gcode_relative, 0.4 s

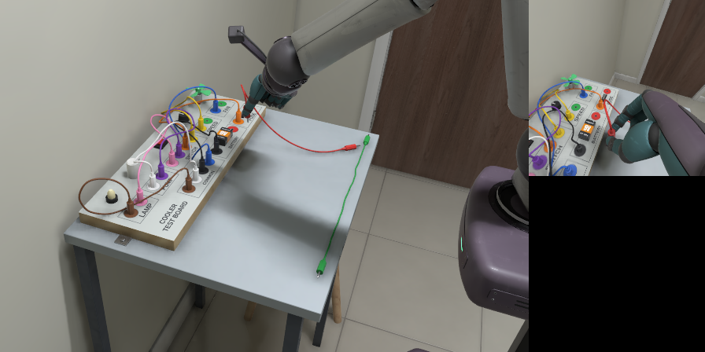R 588 -119 965, 46 -3 -89, -4 -100 1, 0, tips 15 35 124, 17 57 126, 7 45 63, -10 43 56, -22 42 51. Base. Camera 288 787 1534, 22 -76 -61, -94 -32 7

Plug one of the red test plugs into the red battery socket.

G91 G1 X14.7 Y-21.9 Z-7.6 A1.1 B-2.8 C10.1 S0.6
